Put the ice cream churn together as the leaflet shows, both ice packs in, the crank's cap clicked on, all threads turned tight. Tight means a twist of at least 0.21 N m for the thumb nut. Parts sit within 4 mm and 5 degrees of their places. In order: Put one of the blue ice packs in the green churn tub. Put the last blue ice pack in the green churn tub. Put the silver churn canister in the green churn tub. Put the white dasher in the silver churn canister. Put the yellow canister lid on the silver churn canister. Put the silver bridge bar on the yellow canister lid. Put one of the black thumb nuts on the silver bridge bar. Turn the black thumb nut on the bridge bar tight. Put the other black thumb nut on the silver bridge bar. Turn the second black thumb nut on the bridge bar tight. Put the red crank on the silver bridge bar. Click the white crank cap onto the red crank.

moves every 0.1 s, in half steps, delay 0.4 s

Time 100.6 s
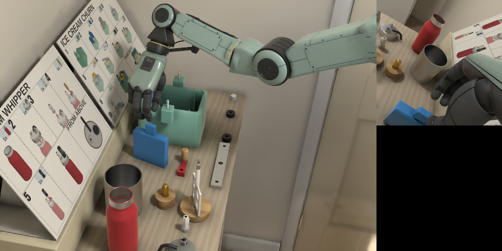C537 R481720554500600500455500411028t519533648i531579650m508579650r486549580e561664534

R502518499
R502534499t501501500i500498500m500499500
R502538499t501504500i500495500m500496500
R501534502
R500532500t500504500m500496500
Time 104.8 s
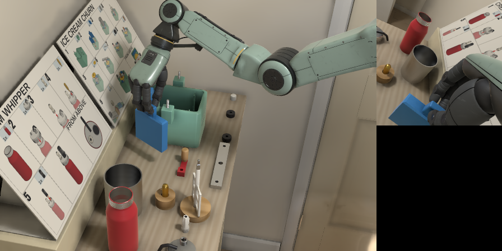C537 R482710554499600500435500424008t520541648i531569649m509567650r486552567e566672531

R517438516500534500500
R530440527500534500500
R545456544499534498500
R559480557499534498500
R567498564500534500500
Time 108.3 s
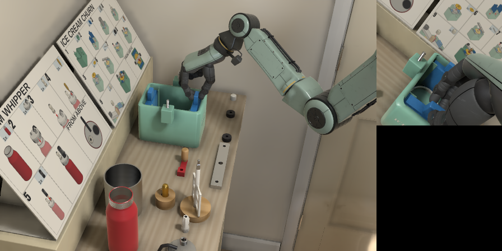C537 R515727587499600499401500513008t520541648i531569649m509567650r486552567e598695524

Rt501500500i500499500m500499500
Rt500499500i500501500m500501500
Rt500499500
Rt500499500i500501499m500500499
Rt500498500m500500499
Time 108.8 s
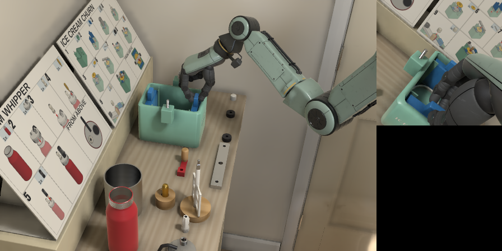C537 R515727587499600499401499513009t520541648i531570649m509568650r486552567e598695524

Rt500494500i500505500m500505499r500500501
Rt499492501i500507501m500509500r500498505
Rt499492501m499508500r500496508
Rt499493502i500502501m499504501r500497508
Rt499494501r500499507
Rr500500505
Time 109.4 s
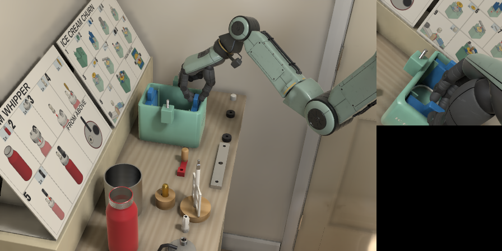C537 R515727587499600499401499513016t520538647i531574649m509572649r486552567e598695524

Rm500499500
hold
Rt500502500
R500486500t500503500
R500464500500498500500
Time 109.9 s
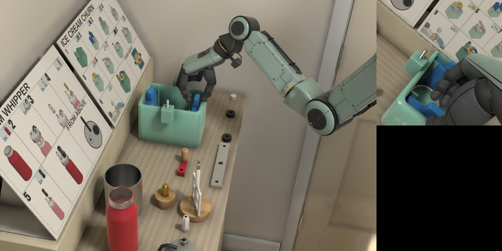C537 R515727586499600499401500513028t519531649i531577650m508578650r486549579e598695524

R492446489500494500500t500498500i500505500m500505500
R482438469500486500500t500493500i500508500m500508500
R470450446499480498500t500490500i500511500m500511500
R456468428499478498500t500489500i500511500m500511500
R449486416500478500500t500489500i500511500m500511500
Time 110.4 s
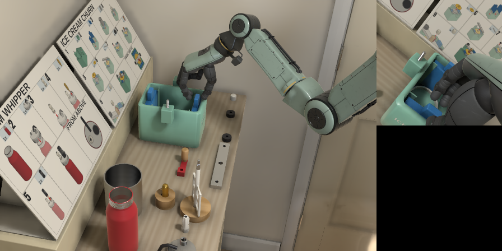C537 R515722586499600500401499512026t519532649i531577650m508578650r486549579e597694526

R449496411500478500500t501488500i500511500m500511500
R450500413500480500500t501488500i500511500m500511500
R450500413498482501500t500488500i500511500m500511500
R450500413498482501500t500489500i500511500m500511500
R449500414498480501500t500489500i500511500m500511500
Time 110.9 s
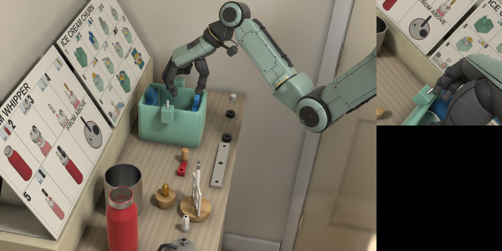C537 R504713568500600500400500493057t519518649i531594650m508594650r486549579e590693522

R449502414498480501500t500489500i500511500m500511500
R451506415500482500500t500489500i500511500m500511500
R451510415500482500500t500491499i499506500m500510499
R451516415498480501500t500495500i500505500
R452524417499480503500m500503500
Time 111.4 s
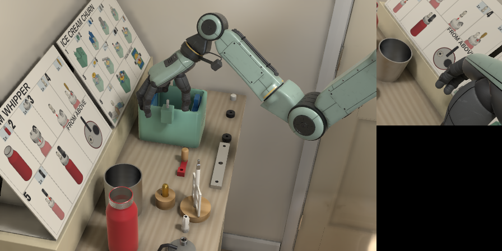C537 R490713544500600500403500474093t519500649i531612650m508611650r486549579e583692514

R453530418499480503500
R455532422500482500500
R458530427500484500500
R465528442499486503500
R476520458499490503500
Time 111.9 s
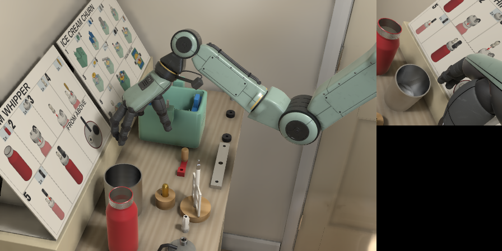C537 R476718521500600500410500457115t519489648i531623650m508623650r486549579e575690507

R486512478499494503500
R495504491
hold
hold
hold
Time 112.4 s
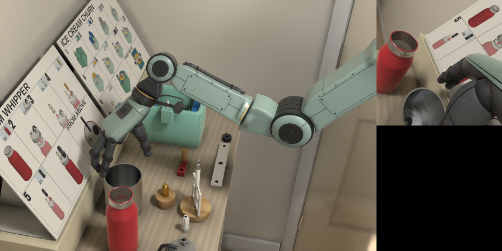C537 R467725504501600500416501445114t519490648i531623650m508623650r486549579e570687502

hold
hold
R500502500
hold
R500502500
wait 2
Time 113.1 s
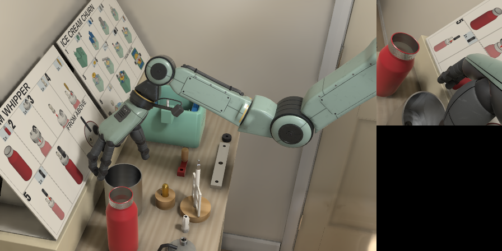C537 R466725504500600500417500445114t519490648i531623650m508623650r486549579e570687502

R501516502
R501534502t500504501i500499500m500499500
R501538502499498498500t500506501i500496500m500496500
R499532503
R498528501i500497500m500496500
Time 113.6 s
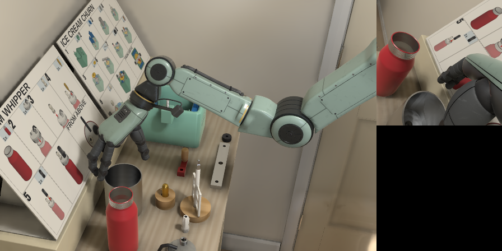C537 R466727504500600500417500445114t519490648i531623650m508623650r486549579e570687502

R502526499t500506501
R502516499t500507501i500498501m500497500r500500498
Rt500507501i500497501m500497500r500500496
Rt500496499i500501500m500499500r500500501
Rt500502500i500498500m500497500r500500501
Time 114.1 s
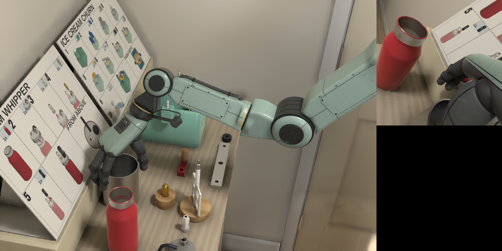C537 R467736504501600499417500444103t519496649i531618650m508618650r486549579e571688502

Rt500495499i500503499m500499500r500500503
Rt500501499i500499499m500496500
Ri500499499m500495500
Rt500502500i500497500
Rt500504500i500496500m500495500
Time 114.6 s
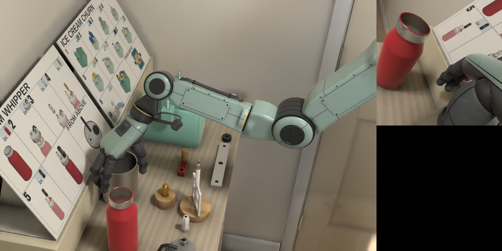C537 R467737504500600499417500444096t519500650i531616651m508615650r486549579e571688502

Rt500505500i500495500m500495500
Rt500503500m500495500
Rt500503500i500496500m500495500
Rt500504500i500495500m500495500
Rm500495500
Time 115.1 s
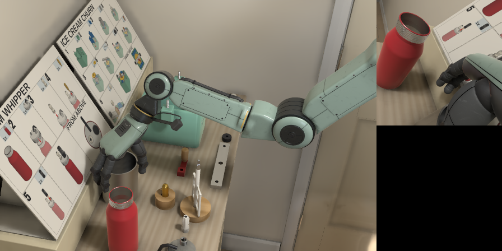C537 R467737504500600499417500444088t519503649i531612650m508608650r486549580e571688502

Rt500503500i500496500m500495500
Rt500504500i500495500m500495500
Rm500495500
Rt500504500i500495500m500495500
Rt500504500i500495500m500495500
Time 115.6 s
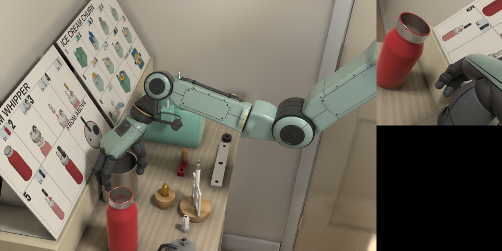C537 R467737504500600499417500444076t519508649i531605650m508600650r486549580e571688502

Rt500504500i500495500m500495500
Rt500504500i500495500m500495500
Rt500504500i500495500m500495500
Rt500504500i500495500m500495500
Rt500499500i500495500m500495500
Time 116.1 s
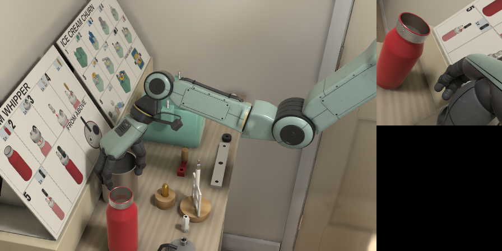C537 R467737504500600499417500444062t519514649i531598650m508592650r486549580e571688502

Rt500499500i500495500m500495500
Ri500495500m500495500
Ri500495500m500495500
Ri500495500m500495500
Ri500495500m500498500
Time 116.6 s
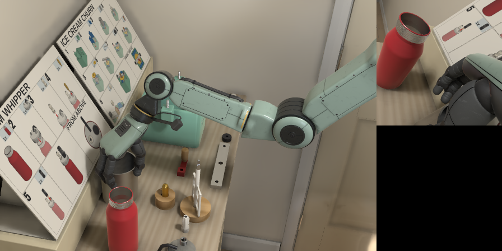C537 R467737504500600499417500444053t520516649i531590650m508584650r486549580e571688502

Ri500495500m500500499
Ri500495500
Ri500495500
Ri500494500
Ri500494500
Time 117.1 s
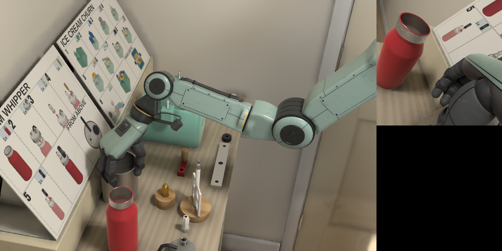C537 R467737504500600499417500444047t520515649i531582650m508580650r486549580e571688502

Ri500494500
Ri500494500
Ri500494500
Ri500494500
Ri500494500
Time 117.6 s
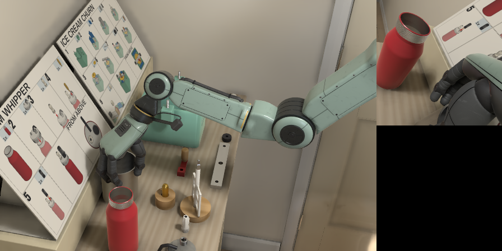C537 R467737504500600499417500444043t520515649i531573650m508581649r486549580e571688502

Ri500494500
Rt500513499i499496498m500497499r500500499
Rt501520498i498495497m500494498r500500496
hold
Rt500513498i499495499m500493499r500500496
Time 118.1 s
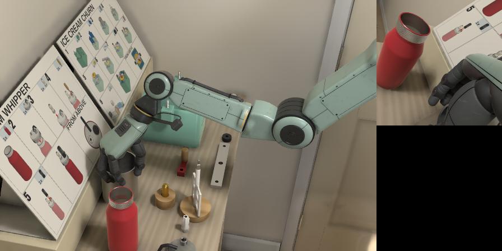C537 R467737504500600499417500444038t520515649i531565651m508581649r486549580e571688502

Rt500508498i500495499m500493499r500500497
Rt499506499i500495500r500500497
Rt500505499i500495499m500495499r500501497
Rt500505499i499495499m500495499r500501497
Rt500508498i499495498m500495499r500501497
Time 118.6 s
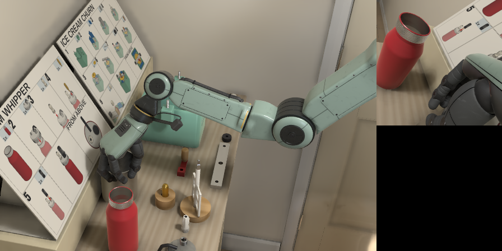C537 R467737504500600499417500444009t521537647i529557648m508573648r486549575e571688502

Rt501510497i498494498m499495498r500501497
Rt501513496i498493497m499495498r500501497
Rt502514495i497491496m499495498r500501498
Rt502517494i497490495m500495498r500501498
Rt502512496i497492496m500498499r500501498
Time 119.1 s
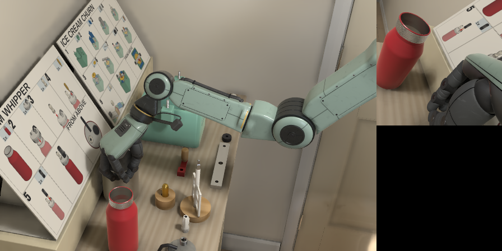C537 R467737504500600499417500444000t520542646i529554648m508566647r486550570e571688502

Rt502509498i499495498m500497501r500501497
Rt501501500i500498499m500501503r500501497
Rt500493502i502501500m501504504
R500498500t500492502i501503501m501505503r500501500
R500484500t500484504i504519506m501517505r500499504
